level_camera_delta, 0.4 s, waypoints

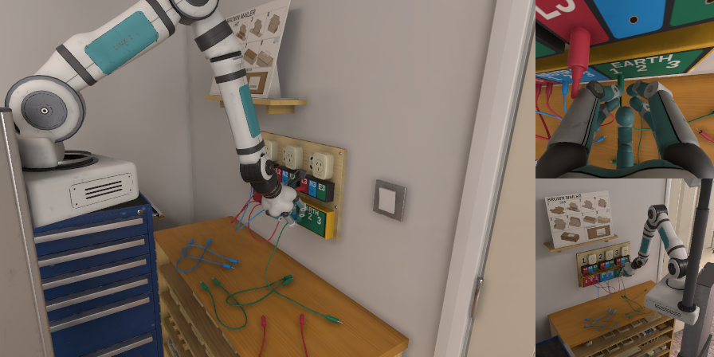R 81 380 962, 42 73 54, -30 67 -68, 20, tips 0 -18 147, 18 -6 147, 9 13 146, 12 -17 93, -16 -5 146. Camera 593, 0 26 97, 100 -2 0

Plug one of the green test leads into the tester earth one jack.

R494480454500500501501t500500500i500500500m500500500r500500500l499500499
